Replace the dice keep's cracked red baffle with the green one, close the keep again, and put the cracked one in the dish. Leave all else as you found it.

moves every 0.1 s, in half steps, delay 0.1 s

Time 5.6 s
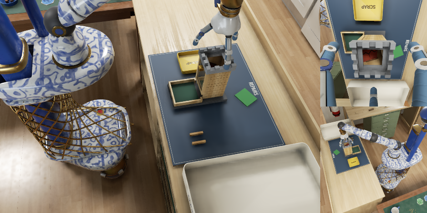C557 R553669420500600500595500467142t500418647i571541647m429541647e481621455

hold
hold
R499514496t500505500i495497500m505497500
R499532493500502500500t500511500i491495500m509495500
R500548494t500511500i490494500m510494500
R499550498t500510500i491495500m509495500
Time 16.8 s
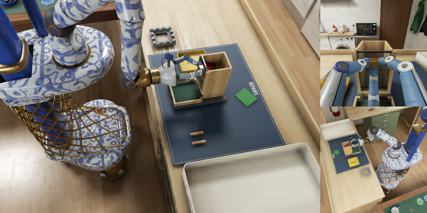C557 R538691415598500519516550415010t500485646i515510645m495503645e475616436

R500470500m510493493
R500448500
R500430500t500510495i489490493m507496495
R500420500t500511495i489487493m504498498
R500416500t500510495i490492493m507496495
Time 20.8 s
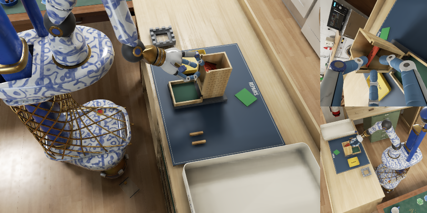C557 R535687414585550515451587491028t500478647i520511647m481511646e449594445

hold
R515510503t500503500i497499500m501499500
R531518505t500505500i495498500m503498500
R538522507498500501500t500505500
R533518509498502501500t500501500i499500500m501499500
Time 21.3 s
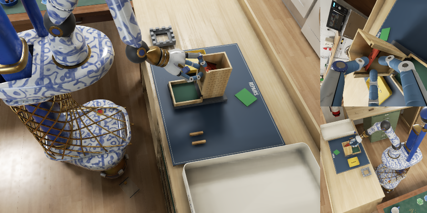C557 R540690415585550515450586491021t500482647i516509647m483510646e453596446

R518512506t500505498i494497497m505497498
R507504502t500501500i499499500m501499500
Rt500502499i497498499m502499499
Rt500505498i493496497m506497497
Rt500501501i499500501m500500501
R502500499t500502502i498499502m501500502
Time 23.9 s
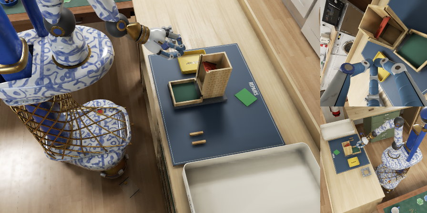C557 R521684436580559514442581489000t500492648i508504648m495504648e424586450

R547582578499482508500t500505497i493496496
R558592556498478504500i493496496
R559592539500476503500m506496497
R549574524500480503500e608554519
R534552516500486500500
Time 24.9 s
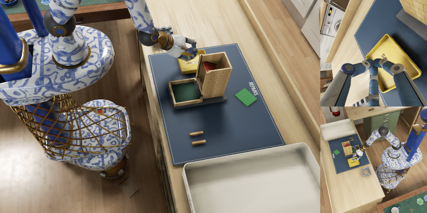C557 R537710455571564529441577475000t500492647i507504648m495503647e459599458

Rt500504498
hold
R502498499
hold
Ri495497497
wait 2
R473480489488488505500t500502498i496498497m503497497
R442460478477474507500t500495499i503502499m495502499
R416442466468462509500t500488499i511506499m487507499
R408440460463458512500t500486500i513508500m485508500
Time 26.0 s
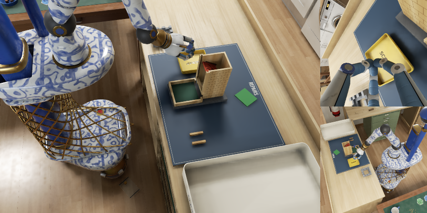C557 R529705452566569530443572461003t500489646i509504646m493504646e447592454

R404444448460458515500t500490500i510506500m489506500
R402452436461458519500
R404462424464462522500t500499500
R409470417465466524500
R411476413468468524500
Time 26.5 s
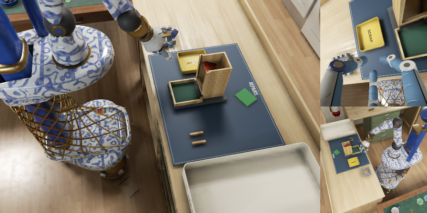C557 R505693436545586525456546423030t500477646i520511646m480511646e421585449

R410478411468468527500t500501500i499500500m501500500
R412478412468468527500
R416480416469470526500
R432484432476476521500
R452488452482482515500
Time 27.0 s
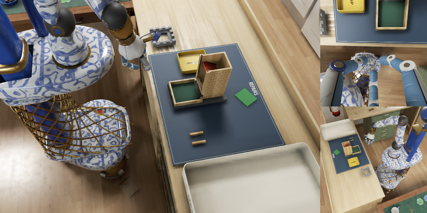C557 R483687414522597510474516405028t500478646i519511646m481511646e410585448

R474494475
R489498491
hold
R502500499498500501500
R500500500
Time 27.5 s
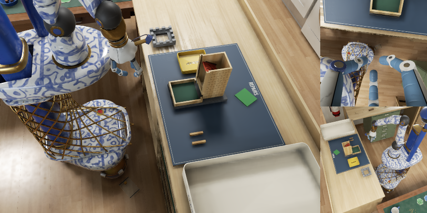C557 R478686410517598505479509403028t500478646i519511646m481511646e409585448

hold
R506498500502502499500
R531496503512514490500
R564492504525528477500
R592488506535542468500
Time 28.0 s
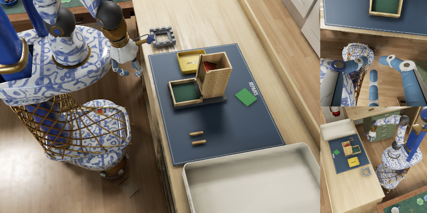C557 R482686410522597509473515405028t500478646i519511646m481511646e413585447

R607484506542550460500
R616482507545554457500
R617484506545556457500
R614494508545556460500
R609504508546554461500
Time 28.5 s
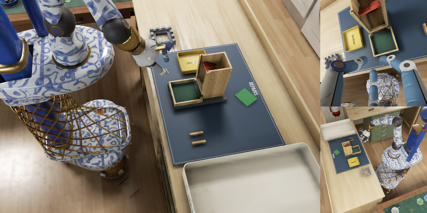C557 R511682413559577524449559437028t500478646i519511646m481511646e430587447

R599518508544552465500
R589528506542550472500
R570530506534542479500
R551526504527532485500
R528514502515518490500
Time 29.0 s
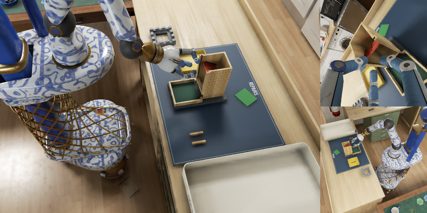C557 R534687414583553516449584485028t500478646i519511646m481511646e448593445

hold
hold
hold
hold
R513508502t500502500i498499500m502499500
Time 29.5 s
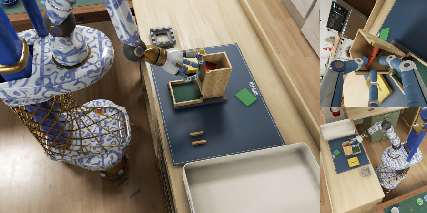C557 R536688415585550514451587492028t500478646i519511646m481511646e449594445

R525514505t500504500i496498500m503498500
R532518507498498501500t500504500m503498500
R526516507t500502499i497498499m503498499e528516508
R515510503t500509496i488493494m512493494
Rt500501499i498499499m502499499
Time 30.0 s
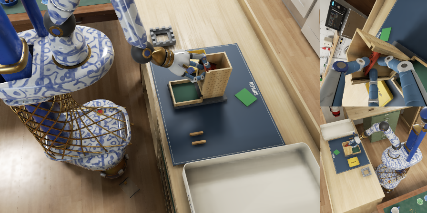C557 R543692416585551515450586490015t500484645i513507645m487507645e456598446

Rt500506498i492496497m507496497
Rt500507497i492495496m508496496
Rt500508497i491495495m509495495
R501500502t500507497
R503500500i495496497m504496498
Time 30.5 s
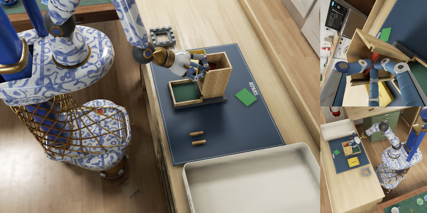C557 R543692416585551515450586491003t500488644i506505642m493505642e456598446

R504502502
R506502500i496495497
hold
hold
R503502500
hold
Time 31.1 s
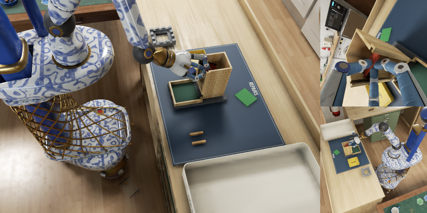C557 R543692416585551515450586491003t500488644i506505642m494505642e456598446

Ri496495498m503495498
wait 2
R503502500t500503499i498497499m502497499
Rt500501500i500500499m501500500
R503504500t500501500m500500499
Rt500501499i500500499m500500499
Rt500501499
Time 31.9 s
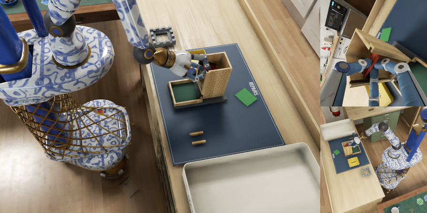C557 R543692416585551515450586490005t500487645i507505643m493505643e457598446

R500500500
Rt500502499
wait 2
R503500500t500503499
R504502502
Ri499499500m501499500
Rt500503499
hold
Rt500503498
R502500499t500497502i504501504m493502504
Rt500496502i502500503
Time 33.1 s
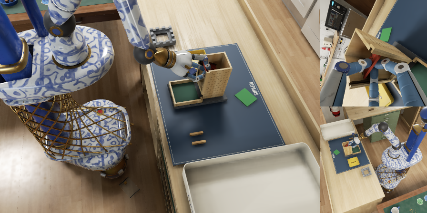C557 R544693416585551515450586491005t500487644i507506643m493506643e457598446

Rt500496502i501499503m494502503
R500498500i497498501
Ri496497500
Ri495497499
Rt500502499i497498498m502498499
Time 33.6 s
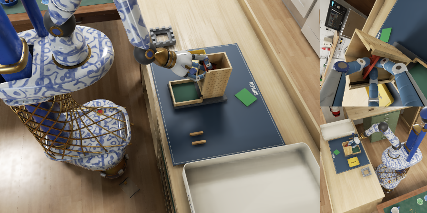C557 R544693416585551515450586490012t500483646i508505647m487508646e457598446

Rt500507497i492494494m508495496
Rt500511495i487491491m514492492
Rt500510496i487491491m513493493
hold
hold
hold
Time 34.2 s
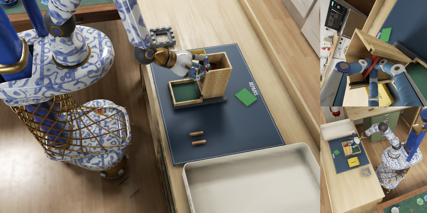C557 R544693416585551515450586491002t500488645i504504645m492505644e457598446

Rt500509496
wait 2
R489494499
R476486497
R458474494
R445468491
R436462489
R433460491
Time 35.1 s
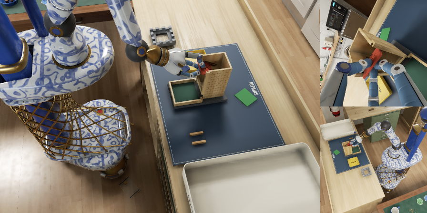C557 R535687414585550515450586491002t500488645i504504645m492505644e446592446

R431456505500500503500
R435460526500500506500
R459484569499500508500
R487512605499498511500
R508534624499496517500
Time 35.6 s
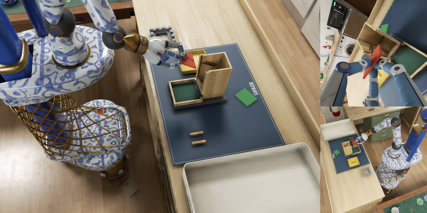C557 R520680423583554514447584490002t500488645i504504645m492504644e424586449

R517548619499492517500
R533566601499488514500
R549580579499482508500
R559590558498478504500
R559590539500478503500
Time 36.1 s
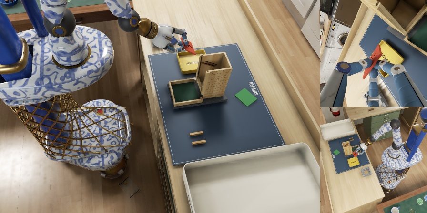C557 R528696449575563521439578483002t500488645i504504645m492504644e442591455

R550574526500480503500
R537552516500486500500
R516528507500492500500
R504510502
hold
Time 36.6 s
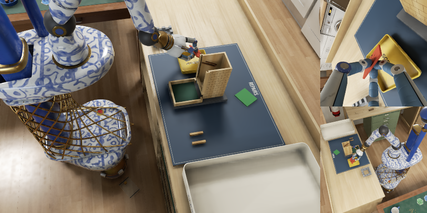C557 R537711455570565530440576475002t500488645i504504645m492504644e459599457

hold
R499514498
R497530497
R496536498
R496532498
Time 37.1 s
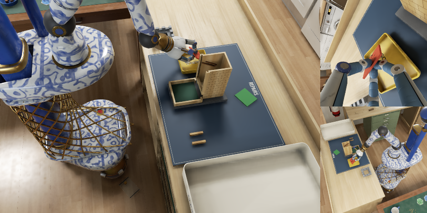C557 R537714455570565530441576475002t500488645i504504645m492504644e463602457

R492526496500500497500
R492518496502500496500
R493510495
hold
hold
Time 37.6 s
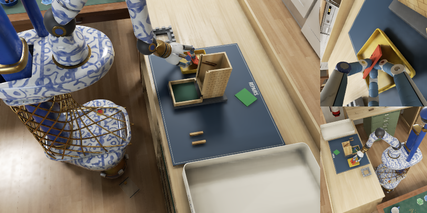C557 R535719454571563531442578475002t500488645i504504645m492504644e467605457

hold
hold
hold
R500502503
hold
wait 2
